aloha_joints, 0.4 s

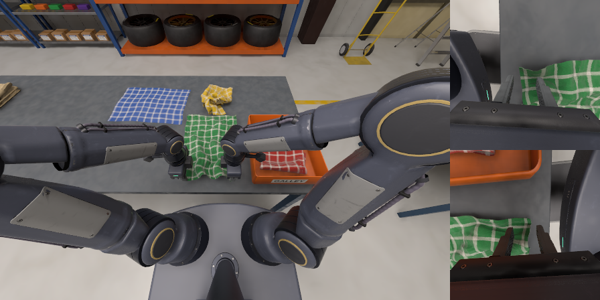R joints -40 24 2 125 -21 47 -31, 284 -30 887, 0 0 -100, -100 0 0, 40. L joints -19 8 0 135 -26 47 -52, 284 160 887, 0 0 -100, 100 0 0, 40. Torso joints 452. Base. Head 0 58. Camera 41 0 1452, 53 0 -85, 0 -100 0
[-0.332, 0.139, -0.004, 2.351, -0.458, 0.825, -0.903, 0.37, -0.699, 0.418, 0.028, 2.180, -0.374, 0.821, -0.547, 0.37, 0.452, 0.000, 0.000, 0.000, -0.001, 1.011]

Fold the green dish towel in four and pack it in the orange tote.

[-0.338, 0.189, -0.016, 2.364, -0.492, 0.772, -0.837, 0.37, -0.706, 0.462, 0.014, 2.185, -0.386, 0.773, -0.507, 0.37, 0.453, 0.000, 0.000, 0.000, -0.002, 1.011]
